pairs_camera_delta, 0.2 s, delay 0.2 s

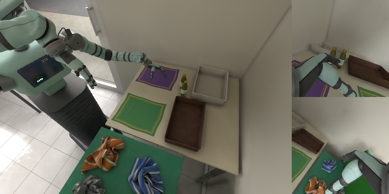R -228 -67 511, 6 61 79, 79 45 -41, 81, tips 13 -10 103, 18 89 104, 3 90 105. L 91 -146 986, 18 97 -19, -98 17 -5, 81, tips 13 10 103, 18 -89 104, 3 -90 105. Base. Camera 838, -7 -61 -79

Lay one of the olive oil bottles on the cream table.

R: position x=-1 y=+4 z=-3 rotation rx=+0.2 ry=+0.1 rz=+0.0 | L: position x=-1 y=+2 z=-3 rotation rx=+0.1 ry=+0.1 rz=+0.0 | base forward=-10 left=+50 turn_left=+0.3
